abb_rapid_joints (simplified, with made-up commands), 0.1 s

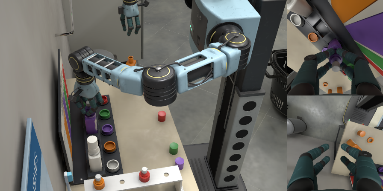R joints 114 86 -112 136 93 -90 -58, 337 -294 999, 0 0 -100, -32 95 0, 28, tips 19 -22 131, 19 22 131, -19 22 131, -19 -22 131. L joints 89 32 -98 82 -90 82 15, 534 144 939, 0 0 -100, 81 -58 0, 2, tips 19 10 129, 19 -8 130, -19 -11 130, -19 14 130. Torso joints 720. Base. Camera 460 1059 1789, -10 -75 -66, -99 13 0
T_ROB_R: MoveAbsJ [114.4,86.0,-112.0,136.3,92.6,-90.3,-58.4], v10, fine, tool0;
T_ROB_R: g_MoveTo 27.5;
T_ROB_R: Set_thumb [18.6,-21.8,131.4];
T_ROB_R: Set_index [18.6,21.9,131.4];
T_ROB_R: Set_middle [-18.6,22.0,131.3];
T_ROB_R: Set_ring [-18.6,-21.9,131.1];
T_ROB_L: MoveAbsJ [89.5,32.0,-97.6,82.4,-89.7,82.2,14.7], v10, fine, tool0;
T_ROB_L: g_MoveTo 2.4;
T_ROB_L: Set_thumb [19.2,10.2,129.5];
T_ROB_L: Set_index [18.6,-8.4,129.5];
T_ROB_L: Set_middle [-18.6,-10.7,129.8];
T_ROB_L: Set_ring [-18.6,13.7,130.0];
Set_torso [719.7];
Set_base [0.0,0.0,0.0];

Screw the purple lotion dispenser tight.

T_ROB_R: MoveAbsJ [114.4,86.0,-112.0,136.4,92.6,-90.3,-58.4], v10, fine, tool0;
T_ROB_R: Set_index [18.6,21.5,131.6];
T_ROB_R: Set_middle [-18.6,22.4,131.3];
T_ROB_R: Set_ring [-18.6,-22.5,131.5];
T_ROB_L: MoveAbsJ [89.4,31.9,-97.3,82.3,-89.8,82.5,3.4], v20, fine, tool0;
T_ROB_L: g_MoveTo 17.3;
T_ROB_L: Set_thumb [18.1,19.9,130.5];
T_ROB_L: Set_index [18.6,-19.0,130.0];
T_ROB_L: Set_middle [-18.6,-19.3,130.3];
T_ROB_L: Set_ring [-18.6,19.7,130.5];
